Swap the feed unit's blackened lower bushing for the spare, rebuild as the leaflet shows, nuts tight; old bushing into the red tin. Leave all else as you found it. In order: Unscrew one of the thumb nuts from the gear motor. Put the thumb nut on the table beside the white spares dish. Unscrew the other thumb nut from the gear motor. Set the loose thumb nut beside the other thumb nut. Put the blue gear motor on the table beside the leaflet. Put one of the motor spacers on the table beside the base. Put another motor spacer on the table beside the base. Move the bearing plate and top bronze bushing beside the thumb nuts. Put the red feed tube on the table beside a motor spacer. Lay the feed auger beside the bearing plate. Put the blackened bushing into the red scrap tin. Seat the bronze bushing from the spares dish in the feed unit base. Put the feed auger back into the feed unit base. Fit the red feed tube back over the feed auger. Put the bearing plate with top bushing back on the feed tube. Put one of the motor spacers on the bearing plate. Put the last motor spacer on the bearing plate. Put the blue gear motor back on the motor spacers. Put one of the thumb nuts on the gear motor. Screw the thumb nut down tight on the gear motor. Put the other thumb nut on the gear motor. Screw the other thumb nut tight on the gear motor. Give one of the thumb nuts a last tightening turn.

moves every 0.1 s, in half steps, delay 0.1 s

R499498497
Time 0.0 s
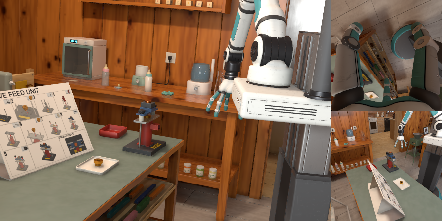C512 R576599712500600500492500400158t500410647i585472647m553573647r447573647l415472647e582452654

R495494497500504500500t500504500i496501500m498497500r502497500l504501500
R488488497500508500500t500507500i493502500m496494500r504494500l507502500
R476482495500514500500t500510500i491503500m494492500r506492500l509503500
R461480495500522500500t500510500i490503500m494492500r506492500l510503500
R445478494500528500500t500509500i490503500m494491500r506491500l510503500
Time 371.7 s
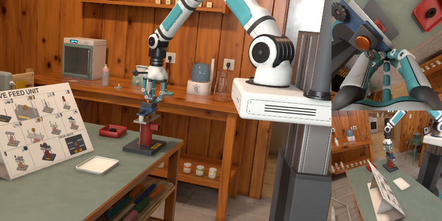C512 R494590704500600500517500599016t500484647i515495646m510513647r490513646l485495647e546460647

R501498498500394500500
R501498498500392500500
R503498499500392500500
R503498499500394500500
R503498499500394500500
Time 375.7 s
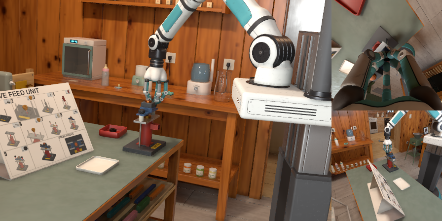C512 R494591704500600500583500444016t500484647i515494647m510513647r490513646l486495646e545461648

Rl495493503
hold
hold
R501500498i497501498l494494503
R501492498503498499500
R501492498502464501500l495496502
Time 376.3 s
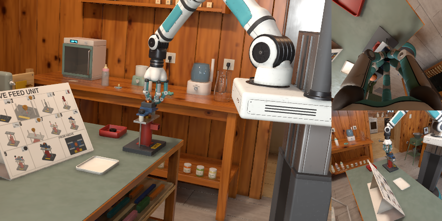C512 R494591704500600500582500443016t500484647i515494647m510513647r490513646l484491648e545461647

R503492499500422500500i500501499l501503498
R503496499500400500500i502500501l503505498
R503498499500396500500l503505498
R503498499500394500500
R503498499500394500500
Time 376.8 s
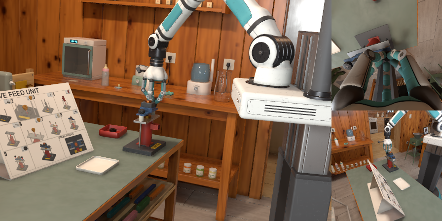C512 R494590704500600500599500517016t500484647i515495646m510513647r490513646l484494647e545461647

R501498498500394500500
R501498498500392500500
R501498498500392500500
R503498499500394500500
R503498499500394500500
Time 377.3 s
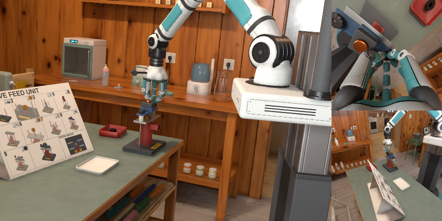C512 R493590704500600500539500592016t500484647i515495646m510513647r490513646l484495647e545461647

R503498499500394500500
R501498498500394500500
R501498498500394500500
R501498498500392500500
R503498499500392500500
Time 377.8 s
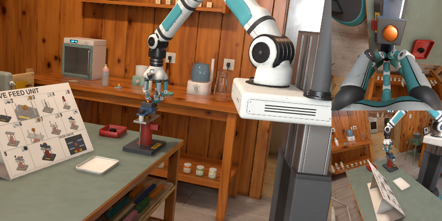C512 R493590704500600500445500583016t500484647i515495646m510513647r490513646l484495647e545461647

R503498499500394500500
R503498499500394500500
R501498498500394500500
R501498498500394500500
R502498496500394500500
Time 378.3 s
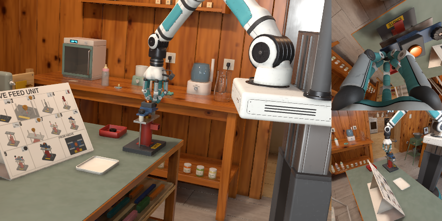C512 R493590704500600500400500499016t500484647i515495646m510513647r490513646l484495647e545461647

R504498497500392500500
R503498499500394500500
R503504499500426500500
R501512498500470500500
R501512498500524500500
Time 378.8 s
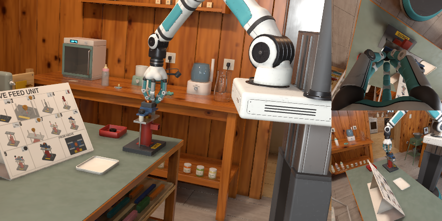C512 R494591704500600500433500426016t500484647i515495646m510513647r490513646l484495647e545461648

R501504498500574500500
R504504497500600500500
R502504496500608500500
R502504496500610500500t500499499
R502504496500610500500i500502500l501499500
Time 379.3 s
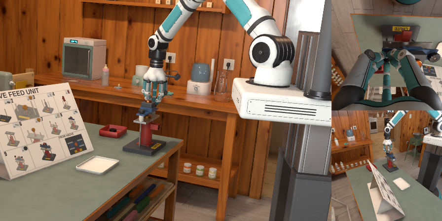C512 R493591704500600500401500489016t500484647i515494646m510513646r490513646l484495646e545461648

R504504497500608500500
R503504499500608500500
R503504499500610500500i501502500
R502504496500610500500i501503500
R502504496499608502500r501500500
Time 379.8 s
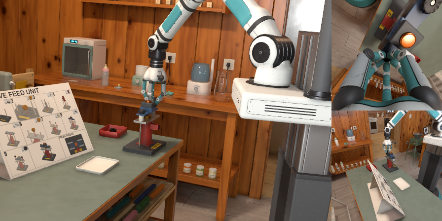C512 R493591704500600500437500578017t500483646i515494646m510513646r490513646l484495646e545461648

R504504497499608502500t500501501m499500501
R504504497500610500500r500499501
R502504496500610500500l501498501
R502504496500610500500i500500501m499501500
R504504497497610501500i499499500l502498500
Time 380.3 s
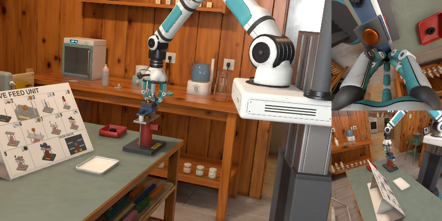C512 R493591705500600501531499595016t500484647i516497646m509512647r491513647l484496647e545461648

R502504496497608501500i499498500
R502504496500608500500r499499500
R502504496500610500500m501500500
R502504496500610500500r498499500
R501504498500608500500t500499500
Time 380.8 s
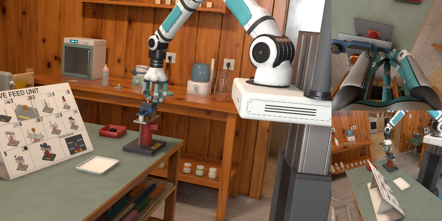C512 R494591705500600500597500526015t500484647i515495647m509513647r492513647l485495647e545461648

R501504498500608500500
R501504498500610500500r497499500l500499500
R501504498500582500500t500499500
R501504498500538500500
Rr498500500
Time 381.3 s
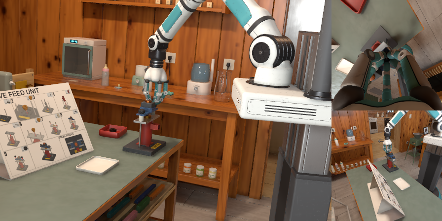C512 R494592704500600500583500444017t500484647i515495647m510513647r490512647l485495647e545462648

hold
R502504496500502500500l500498500
R502498496t500501500i500501500m499500500r501500500
R501492498
R503488499500474500500r502500500l499500500
R503490499502430501500l499501500
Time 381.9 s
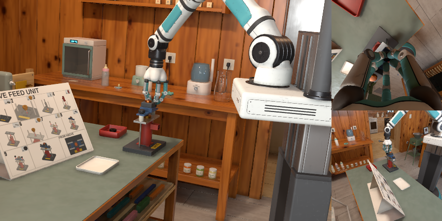C512 R493591704500600500584500445016t500484647i516495647m509513647r490512647l485493647e545461647

R504496497500402500500
R501498498500394500500l500501500
R501498498500394500500i500499500
R503498499500394500500
R503498499500394500500
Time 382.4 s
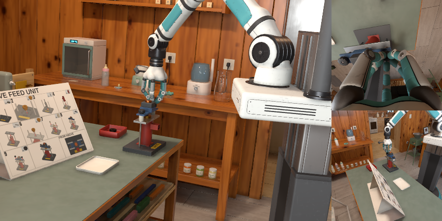C512 R493590704500600500591500541016t500484647i515495647m509513647r491513647l485495647e545461647

R503498499499394502500
R503498499500392500500
R503498499500392500500
R501498498500394500500
R501498498500394500500
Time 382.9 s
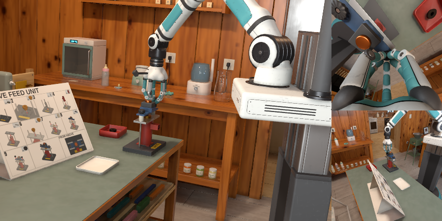C512 R494590704500600500524500597016t500484647i515495647m509513647r491513647l485495647e545461647

R501498498500394500500
R501498498500394500500
R503498499500392500500
R503498499500392500500
R504498497500394500500
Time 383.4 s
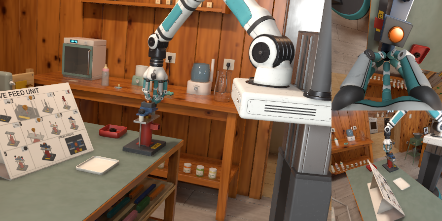C512 R494590704500600500432500573016t500484647i515495647m509513647r491513647l485495647e545461647

R502498496500394500500
R501498498500394500500
R501498498500394500500
R503498499500394500500
R503498499500392500500
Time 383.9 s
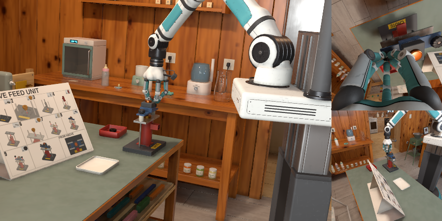C512 R493590704500600500401500483016t500484647i515495647m509513647r491513647l485495647e545461647

R503498499502392501500
R501502498502418501500
R501510498500460500500
R501512498500512500500
R503506499500566500500
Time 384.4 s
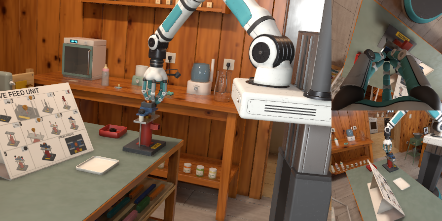C512 R493592704500600500433500426015t500484647i515495647m509513647r491513647l485495647e545461648

R504504497500598500500i500501500
R504504497500608500500t500499500
R504504497500608500500
R504504497500610500500r500501500
R504504497500610500500i500502500
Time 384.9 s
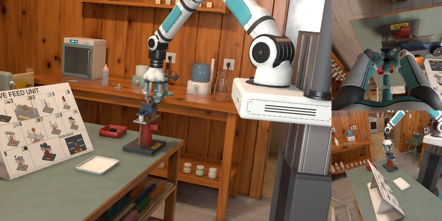C512 R493592704500600501401500515016t500484646i515494647m509513647r491513647l484495647e545461648

R504504497500610500500
R504504497497608501500r499500500l501499500
R504504497497608501500
R504504497500610500500m500501500
R502504496500610500500
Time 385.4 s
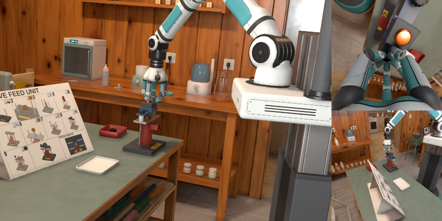C512 R493592705500600500450500587016t500484646i515495647m510513647r490513647l484496647e545461648

R502504496500610500500
R503504499500608500500r501500500l502498500
R503504499500608500500l502497500
R504504497499610502500i501501500
R502504496499610502500
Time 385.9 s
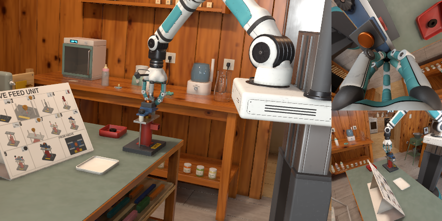C512 R494592705500600500545500589017t500484647i515495647m509513647r491513647l484496647e545461648

R501504498500610500500m500499500
R501504498500608500500l502497500
R501504498500608500500
R501504498500610500500
R501504498500610500500i499500500l501496500
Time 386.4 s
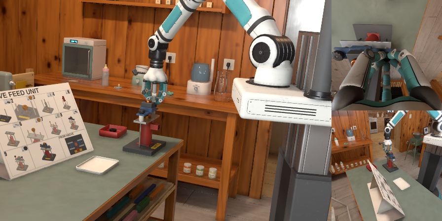C512 R494592704500600500599500510017t500484647i516496647m510513647r491513647l485496647e545462648

R503504499500610500500
R503504499500588500500
R501504498500548500500
Rr499500500
Rr499499500l501499500
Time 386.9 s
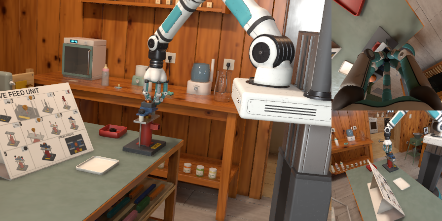C512 R493592705500600500582500443017t500484647i515495647m510513647r491514647l486493647e545462648

Rl500501500
R504500497m499499500
R504492497l500502500
R502488496499482502500
R501490498499440502500m499500500l500502500
R503496499500408500500m500501500l499501500
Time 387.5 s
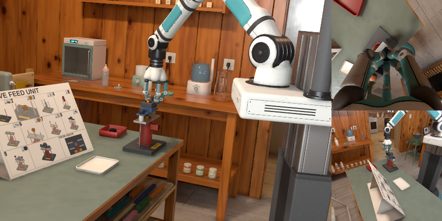C512 R493591704500600500588500453016t500484647i515495647m509512647r490513647l486494647e545461647

R503498499502396501500
R501498498500394500500
R503496499500394500500
R503498499500394500500
R503498499500394500500
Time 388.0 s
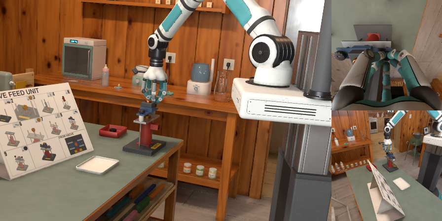C512 R494590704500600500589500546016t500484647i515495647m509513647r490513647l485495647e545461647

R501498498500394500500
R501498498500394500500
R501498498500394500500
R503498499500396500500
R503498499500396500500
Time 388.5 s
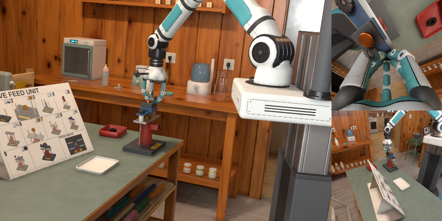C512 R493590704500600500510500599016t500484647i515495647m509513647r490513647l485495647e545461647

R503498499500394500500
R501498498500394500500
R501498498500394500500
R502498496500394500500
R504498497500394500500
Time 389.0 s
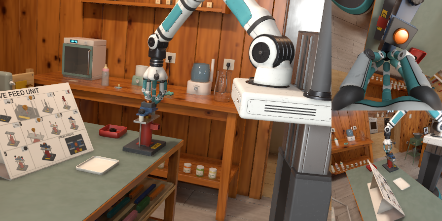C512 R493590704500600500417500556016t500484647i515495647m509513647r490513647l485495647e545461647

R503498499500394500500
R503498499500396500500
R501498498500396500500
R501498498500394500500
R501498498500394500500
